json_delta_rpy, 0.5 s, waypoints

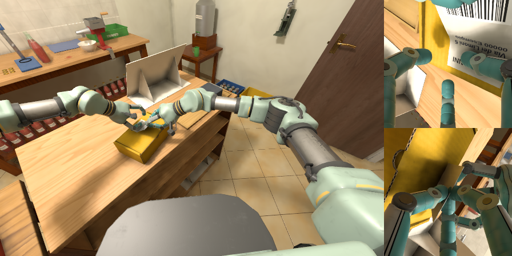R 561 133 973, 12 83 -55, 31 49 81, 0, tips 0 -8 147, 6 4 147, -7 4 146. L 620 195 950, 45 -43 -78, -89 -12 -44, 42, tips 0 26 145, 26 -15 147, -26 -15 147. Base. Camera 105 -6 1417, 68 -7 -73, -9 -100 0

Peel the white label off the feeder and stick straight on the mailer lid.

{"right": {"position": {"x": 0.6, "y": 0.0, "z": -0.1}, "rotation": {"roll": 0.1, "pitch": -0.1, "yaw": 0.7}, "thumb": {"thumb_x": 0.0, "thumb_y": 7.3, "thumb_z": -4.0}, "index": {"index_x": -7.8, "index_y": -6.5, "index_z": -5.1}, "middle": {"middle_x": 8.2, "middle_y": -5.4, "middle_z": -5.1}}, "left": {"position": {"x": 0.9, "y": 0.2, "z": -9.4}, "rotation": {"roll": 0.3, "pitch": -0.1, "yaw": 0.6}, "grip": 0.34, "thumb": {"thumb_x": 0.0, "thumb_y": 9.2, "thumb_z": 3.2}, "index": {"index_x": 0.2, "index_y": -0.2, "index_z": 0.1}, "middle": {"middle_x": -0.2, "middle_y": -0.2, "middle_z": 0.1}}, "base": {"forward": -0.1, "left": 0.2, "turn_left": 0.0}}
